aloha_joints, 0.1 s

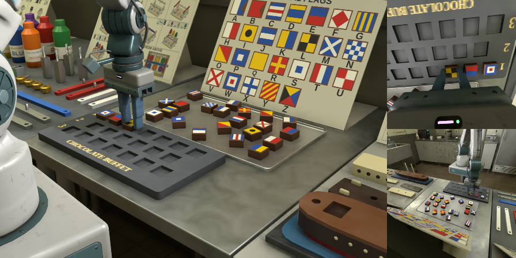R joints -34 36 -3 115 3 29 22, 453 236 36, 1 0 -100, -10 99 0, 29. Torso joints 528. Camera -62 -542 423, 61 68 -41, 74 -67 -2
[-0.588, 0.622, -0.057, 2.004, 0.061, 0.512, 0.388, 0.26, 0.528]

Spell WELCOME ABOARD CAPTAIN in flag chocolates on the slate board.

[-0.590, 0.626, -0.059, 2.004, 0.063, 0.508, 0.395, 0.40, 0.527]
